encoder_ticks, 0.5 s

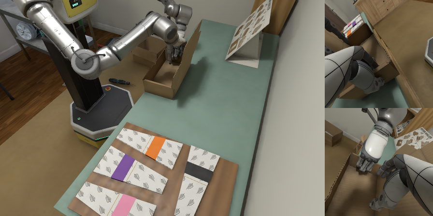R joints 52 24 -46 96 67 -73 -13, 627 42 924, -3 1 -100, 21 98 1, 69, tips 12 8 134, 24 94 135, 6 93 136, -11 94 131. L joints 40 47 -47 108 79 -67 -34, 571 152 845, 0 6 -100, -5 100 6, 3, tips 17 -41 132, 22 -60 133, 6 -60 133, -11 -60 130. Torso joints 752. Base. Camera 947 -753 1525, -28 58 -76, 90 44 0
2642,2319,1528,3144,2807,1218,1903,69,12,8,134,24,94,135,6,93,136,-11,94,131,2499,2585,1510,3276,2945,1285,1666,3,17,-41,132,22,-60,133,6,-60,133,-11,-60,130,752,0,0,2048

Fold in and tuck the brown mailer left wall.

2717,2219,1489,2990,2866,1231,1743,70,12,8,134,24,94,135,6,93,136,-11,94,131,2494,2583,1506,3273,2940,1287,1666,0,21,-75,114,22,-43,126,6,-54,130,-11,-55,129,751,0,0,2048
